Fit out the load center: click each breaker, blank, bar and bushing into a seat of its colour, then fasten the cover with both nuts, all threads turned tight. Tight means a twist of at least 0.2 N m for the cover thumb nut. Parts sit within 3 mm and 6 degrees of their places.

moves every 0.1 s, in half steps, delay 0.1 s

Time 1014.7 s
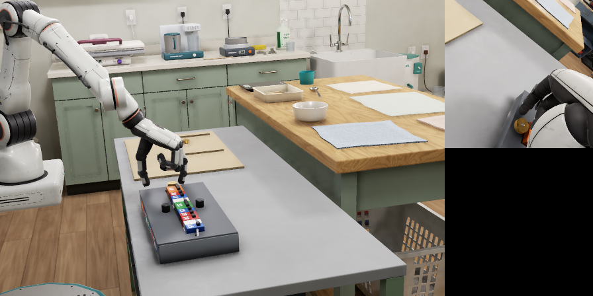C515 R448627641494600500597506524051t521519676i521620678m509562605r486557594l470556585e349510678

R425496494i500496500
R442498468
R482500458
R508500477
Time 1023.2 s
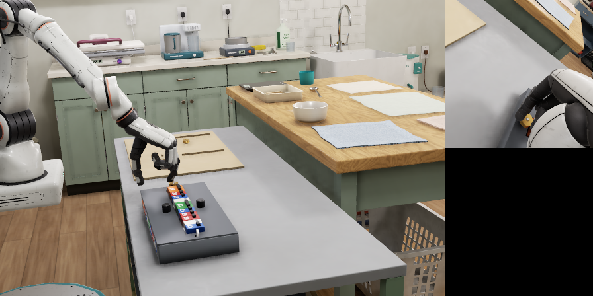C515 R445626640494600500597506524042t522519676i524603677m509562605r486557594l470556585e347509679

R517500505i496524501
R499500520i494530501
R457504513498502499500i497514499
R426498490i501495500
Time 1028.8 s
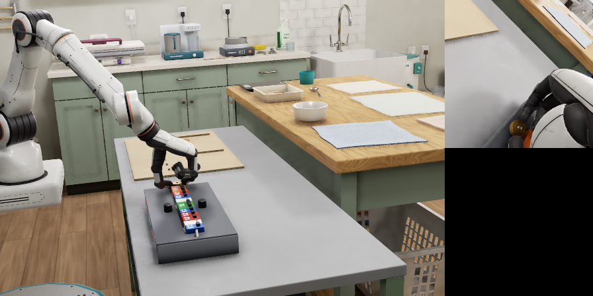C515 R459633637499600500588500548010t524545655i524592657m509562605r486557593l469556584e361517669

R498498499500502500500t500501500
Rt500502500
R498500501500504500500
R498500501500506500500t500502500
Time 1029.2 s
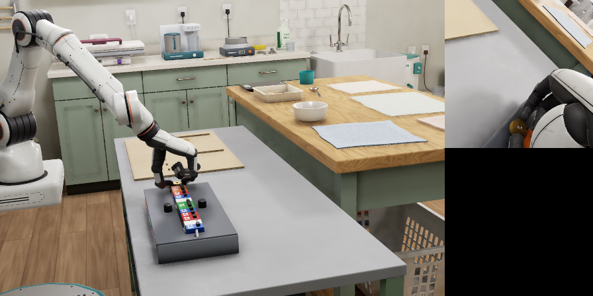C515 R459633637499600500588500547009t525547655i525593657m509562605r486557593l469556584e361517669

R499500502500516500500t500502500
R500500500500526500500t500498499i500499499
R498498501501530498500t500505496i501491496m500500498r500500498l501500499
R498498501499530498500t502514493i503484493m500500495r500500496l501501496
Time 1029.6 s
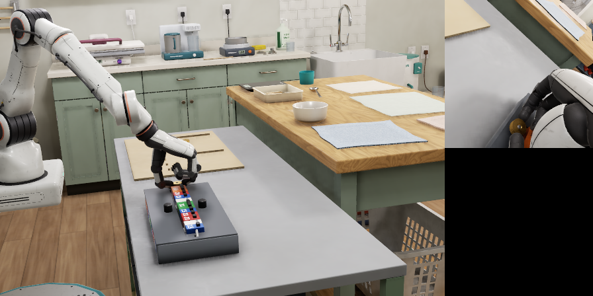C515 R459633637499600501593501537008t525548655i525593657m509562605r486557593l469556584e359515670

R498498501498530499500t503520490i504480490r500500496
R498496501498530499500t503519491m500500495r500500496l501501496
R497496503498530499500t504520491i503481491m500500496r500500496l501501497
R499496504498530499500t503520491m500500496r500501496l501501497
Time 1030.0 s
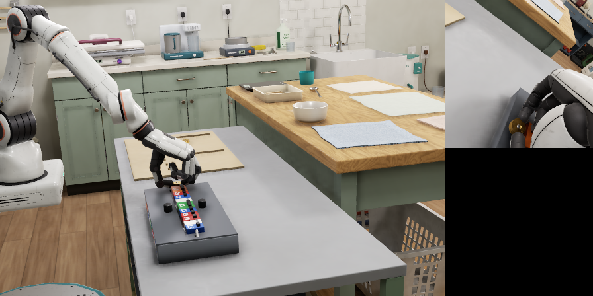C515 R459633637499600501599501517005t524549653i526589655m509562600r486557589l470557580e355513674

R499496504500530500500m500500496r500501496l500501497
R499498504499532498500t505520490i503483492m500500496r499501496l500500497
R499498504498532499500m500500496r499501496l500501497
R499498504498528499500m500501496r499501497l500501497
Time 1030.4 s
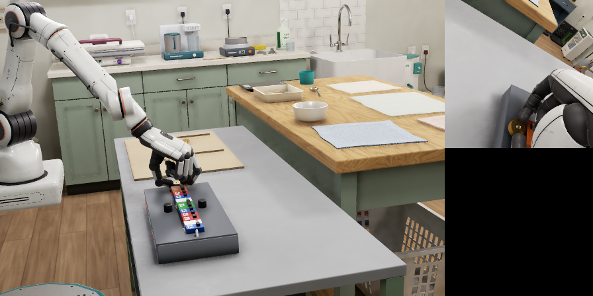C515 R458633636500600501600501491005t521549654i525588655m509562594r486558584l470558576e353511678

R499498502498518499500
Rt510520489m500502498r500502498
hold
R500500500500504500500
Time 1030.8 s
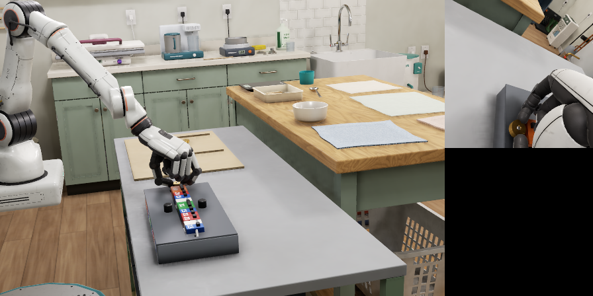C515 R458633637500600500598500479005t518549654i526588655m509563590r486559581l469559573e351510680

hold
hold
R498500499500488500500t512521489r500501499l500500499
R498500499500472500500t509516493i501488495
R500498500502474501500t502505498i500496498l501500500
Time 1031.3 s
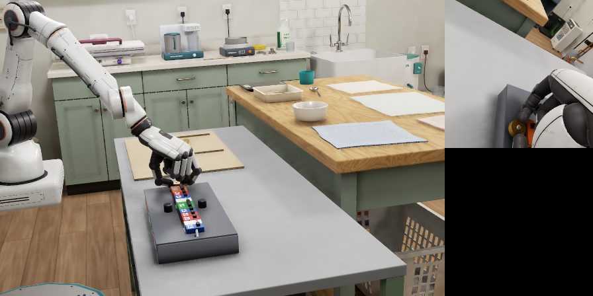C515 R458633637500600500599500487006t520549654i526588655m509564589r486561579l469559572e352510680

R499498502502482501500t497499500i501500500r500499501l500500501
R499498504500486500500t497498500i501501500
R499496502501482498500t498498500i501501500
R499496502500470500500t500497500i500502499l501500500
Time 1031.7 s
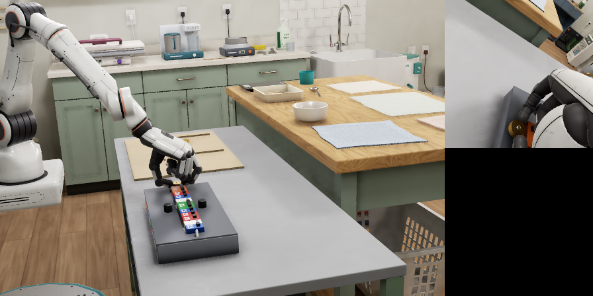C515 R458633637499600500600501502009t518547654i526590656m509564589r486560580l468559573e353511677

R498498499500464500500t500493500i499505499m500499502r500499502l501499502
R498498499502476501500t503491501i498509500m500499508r500500505
R498498499502490499500t504493501i498507501m500497511r500499505l501496505
Rt504496500i499502501m500499510r500496506l501498508
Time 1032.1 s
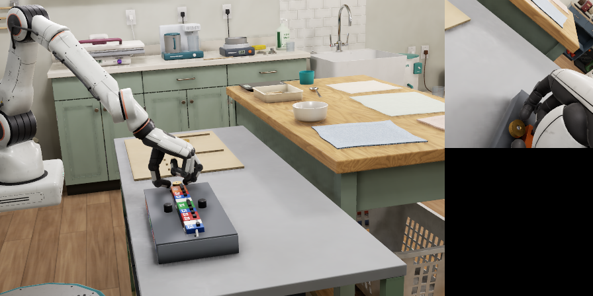C515 R459632637500600500597500522020t520539655i524597655m509563595r486559584l469558575e356513674

Ri500498501m500500507r500496506
R498498501500498500500t502501500m500501505r500499507l501500506
R498500506500486500500t501503500i500499500
R500500508500474500500t501508498i500496498m500500499r499502501l501500500
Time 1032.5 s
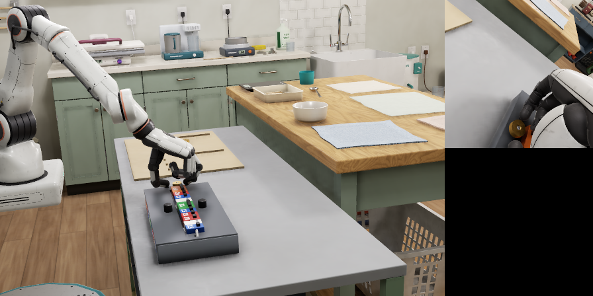C515 R459633637500600501597500525021t523537654i524597657m509562605r486556592l470556584e356513673

R501500504500470500500t501500500i500499500m500500501r499501501l500500501
R501498502500472500500t500504499i501493498m500500498r500501498l500500498
R499500502500482500500t500498501i500499501m500500501r500500501l500500501
R499500502501492502500t500502501i500496501
